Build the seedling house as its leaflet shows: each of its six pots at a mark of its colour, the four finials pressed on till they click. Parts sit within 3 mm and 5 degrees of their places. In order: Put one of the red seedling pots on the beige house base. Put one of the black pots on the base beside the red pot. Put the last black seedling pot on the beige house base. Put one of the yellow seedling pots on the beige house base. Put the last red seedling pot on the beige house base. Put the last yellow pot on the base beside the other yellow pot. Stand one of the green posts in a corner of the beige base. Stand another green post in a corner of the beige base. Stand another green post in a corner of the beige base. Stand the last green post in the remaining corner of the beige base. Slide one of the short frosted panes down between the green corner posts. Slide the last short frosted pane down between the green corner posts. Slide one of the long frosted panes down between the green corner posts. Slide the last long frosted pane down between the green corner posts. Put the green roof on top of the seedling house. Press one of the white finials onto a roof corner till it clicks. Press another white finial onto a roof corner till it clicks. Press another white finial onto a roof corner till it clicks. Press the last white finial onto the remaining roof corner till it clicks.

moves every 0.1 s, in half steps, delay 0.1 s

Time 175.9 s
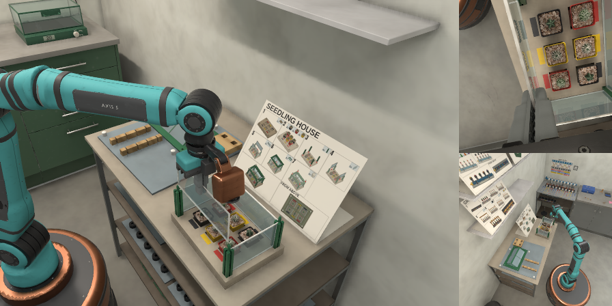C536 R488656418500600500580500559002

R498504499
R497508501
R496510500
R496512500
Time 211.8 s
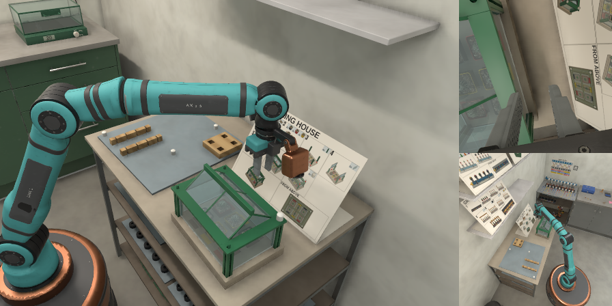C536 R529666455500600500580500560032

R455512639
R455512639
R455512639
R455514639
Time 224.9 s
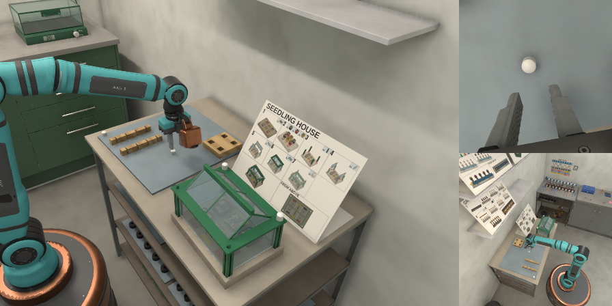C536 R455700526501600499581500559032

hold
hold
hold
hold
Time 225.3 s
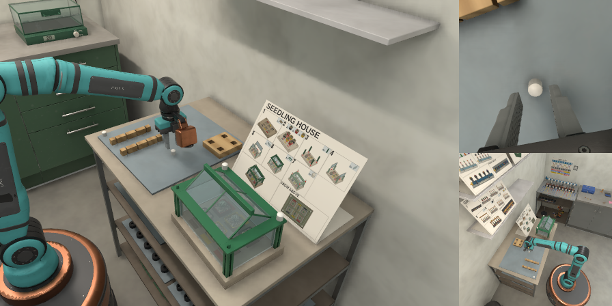C536 R451702530501600500581500559032

R499510497502500501504
R499520497
R497528497
R497530497
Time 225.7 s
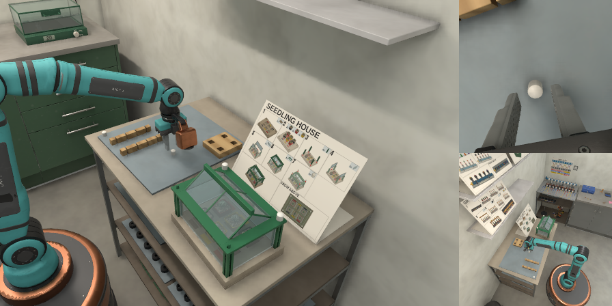C536 R451704530500600500581500559036

R496528499
R498526499
R498518499
R498510499
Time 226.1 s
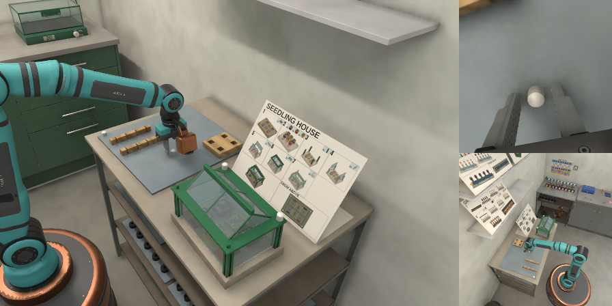C536 R451709530500600501581500559036

hold
hold
hold
R498498499500500500464
hold
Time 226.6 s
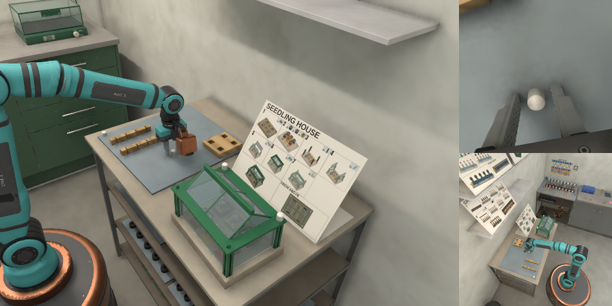C536 R451710530500600500581500559036

hold
hold
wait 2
R498476499
R500454494
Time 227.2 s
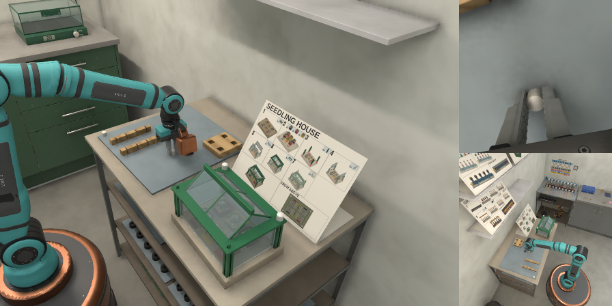C536 R451710530500600500581500559018

R505428470
R510416440
R517414406
R521422384
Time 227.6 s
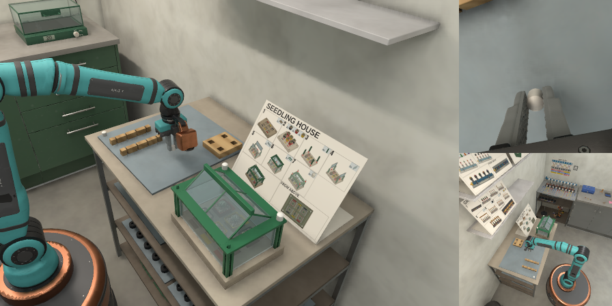C536 R452702526500600501581500559018

R523430372
R524436366
R524438364
R525440362
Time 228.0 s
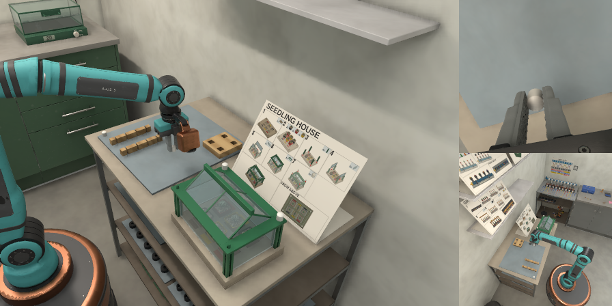C536 R456690507500600501581499559018

R525442362
R525440362
R525442362
R525442362
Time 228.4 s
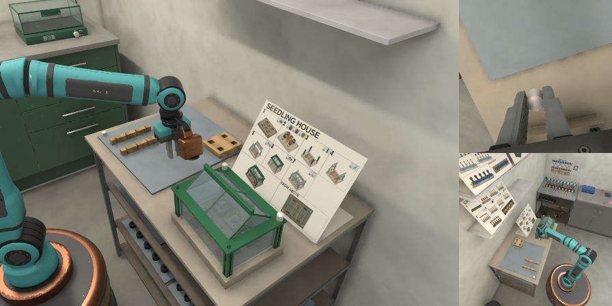C536 R460680485500600501581499559018

R525442362
R525444362
R524454364
R523468372
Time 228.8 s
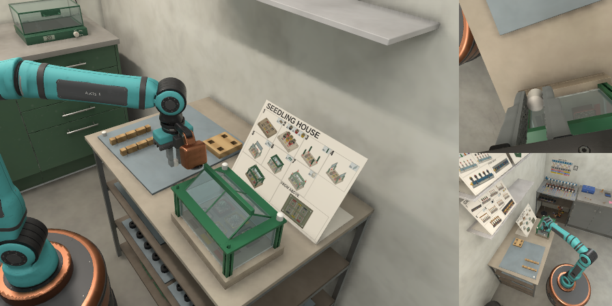C536 R465671463500600501581499559018

R517494399
R511516433
R504520467
hold
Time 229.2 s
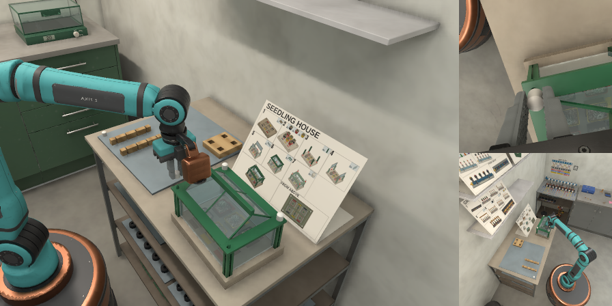C536 R468669446500600501581499559018

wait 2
R498498499
hold
R498500499
R496504499
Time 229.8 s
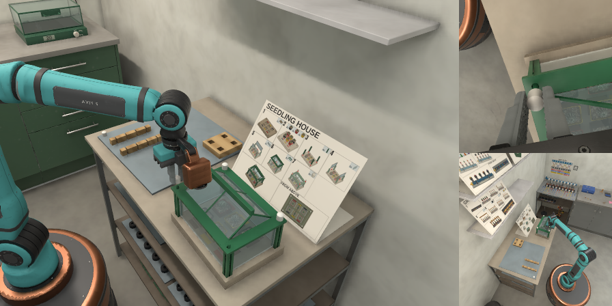C536 R468671444500600501581500559018

R496510499
R496514500
R497516501
R497518501
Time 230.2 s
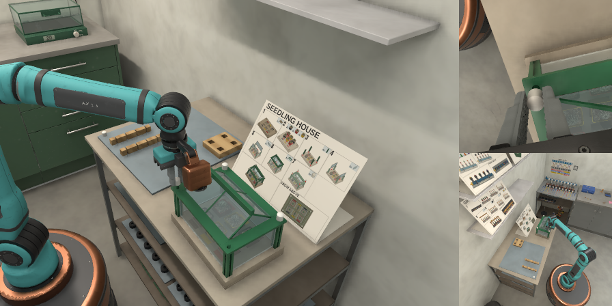C536 R468673444500600501581500559018

R498518499
R498518499
R498518499
R498518499
